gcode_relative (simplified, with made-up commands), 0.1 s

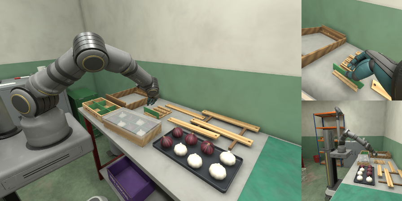R 561 -10 859, -8 49 -87, 99 15 0, 13, tips 13 27 104, 17 52 106, 4 52 105. Base. Camera 43 -596 1204, 62 69 -38, 73 -68 -4

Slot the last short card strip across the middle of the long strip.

G91 G1 X3.5 Y-5.8 Z-4.2 A0.0 B0.3 C-2.1 S12.8
